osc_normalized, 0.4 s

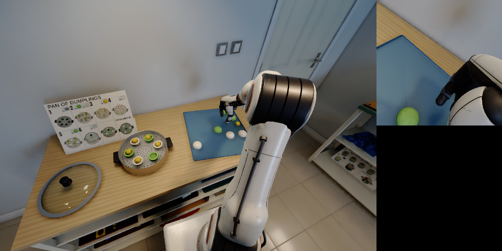R 631 -287 130, 0 1 -100, 100 2 0, 27, tips 21 33 177, 21 101 179, 9 62 105, -14 57 94, -30 55 85. Base. Camera 20 132 748, 69 -20 -70, -29 -96 0

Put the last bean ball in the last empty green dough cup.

[0.112, -0.560, -0.130, 0.000, 0.004, -0.403, 0.62, 0.000, 0.000, 0.000, 0.000, 0.000, 0.000, 0.000, 0.000, 0.000, 0.000, 0.000, 0.000, 0.000, 0.000, 0.000, 0.000, 0.000, 0.000]
